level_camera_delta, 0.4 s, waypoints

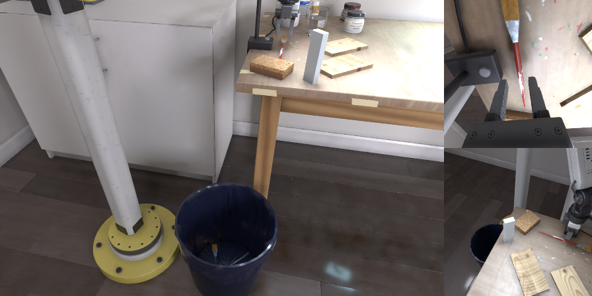R 202 298 967, 0 100 4, 97 1 -24, 30. Camera 1109, 0 63 78, 100 0 0

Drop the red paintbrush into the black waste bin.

R502548497496497500500
